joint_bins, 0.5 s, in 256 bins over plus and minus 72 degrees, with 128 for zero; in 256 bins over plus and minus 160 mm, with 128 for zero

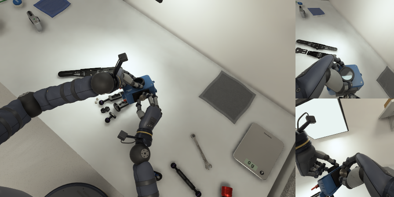R joints 32 21 -52 99 -28 -27 110, 617 44 204, 50 76 -40, 80 -23 56, 23, tips 15 27 125, 24 64 125, 6 65 126, -10 42 59, -21 41 54. L joints 49 21 -40 100 19 -95 130, 653 107 214, 52 -56 -64, -36 -83 43, 31, tips 16 -16 124, 16 -79 126, 6 -45 62, -10 -43 56, -22 -42 51. Torso joints 721. Camera 278 -169 1019, 39 22 -90, 63 -77 8

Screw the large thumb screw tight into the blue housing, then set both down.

129 125 129 132 142 110 131 21 128 128 128 128 128 128 128 128 128 128 128 128 128 128 128 128 128 128 128 128 128 128 43 128 128 128 128 128 128 128 128 128 128 128 128 128 128 128 128
